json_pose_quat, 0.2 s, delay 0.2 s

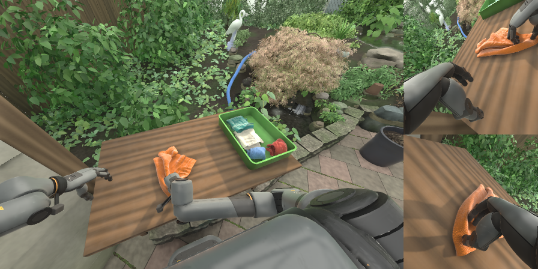R 404 21 20, -2 0 -100, 97 24 -2, 33, tips 17 23 123, 26 72 124, 6 72 124, -15 71 121. L 472 301 123, 0 0 -100, -76 65 0, 69, tips 16 -4 124, 27 -90 125, 6 -90 125, -16 -90 121. Base. Camera 125 -26 681, 64 -23 -73, -33 -94 0
{"right": {"position": [0.404, 0.021, 0.020], "rotation": [0.008, -0.617, -0.787, 0.005], "gripper": 0.033, "thumb": [0.017, 0.023, 0.123], "index": [0.026, 0.072, 0.124], "middle": [0.006, 0.072, 0.124], "ring": [-0.015, 0.071, 0.121]}, "left": {"position": [0.472, 0.301, 0.123], "rotation": [0.001, -0.421, 0.907, -0.001], "gripper": 0.069, "thumb": [0.016, -0.004, 0.124], "index": [0.027, -0.090, 0.125], "middle": [0.006, -0.090, 0.125], "ring": [-0.016, -0.090, 0.121]}, "base": [0.000, 0.000, 0.000]}

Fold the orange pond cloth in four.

{"right": {"position": [0.400, 0.019, 0.018], "rotation": [0.008, -0.613, -0.790, 0.006], "gripper": 0.016, "thumb": [0.018, 0.035, 0.121], "index": [0.026, 0.066, 0.123], "middle": [0.006, 0.069, 0.123], "ring": [-0.015, 0.068, 0.121]}, "left": {"position": [0.472, 0.302, 0.123], "gripper": 0.070, "thumb": [0.017, -0.004, 0.124], "index": [0.027, -0.089, 0.125]}}
